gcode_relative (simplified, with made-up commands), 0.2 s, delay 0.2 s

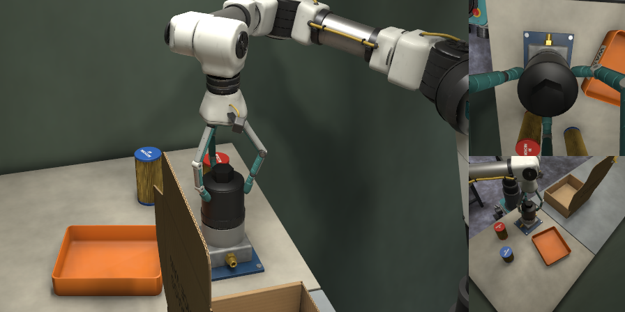R 501 -158 981, 0 0 -100, 94 -33 0, 74, tips 0 -42 198, 38 22 199, -38 22 199. Base. Camera 673 1050 1739, -14 -86 -49, -99 16 0

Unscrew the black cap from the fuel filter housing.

G91 G1 X0.0 Y0.0 Z0.3 A0.1 B0.0 C-0.3 S78.6
M100 (thumb) 0.0 -2.1 0.1
M100 (index) 1.1 0.1 0.1
M100 (middle) -1.5 1.7 0.1
